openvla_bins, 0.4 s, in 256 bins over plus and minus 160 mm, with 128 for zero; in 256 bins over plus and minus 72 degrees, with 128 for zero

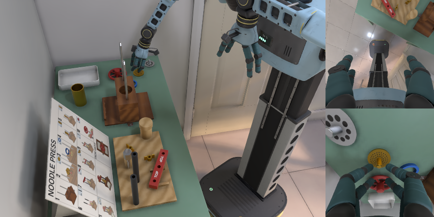R -143 -219 1685, -34 70 62, 16 70 -70, 25, tips 19 -21 131, 19 20 131, -19 20 131, -19 -20 131. L 241 -152 1018, -1 71 71, -60 -57 57, 112, tips 19 66 131, 19 -66 131, -19 -66 131, -19 66 131. Base. Camera 1083, 1 -71 -71

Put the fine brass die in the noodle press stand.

128 132 132 128 128 128 16 128 134 128 128 123 128 128 123 128 128 133 128 128 128 128 128 128 128 255 128 128 128 128 128 128 128 128 128 128 128 128 128 128 128
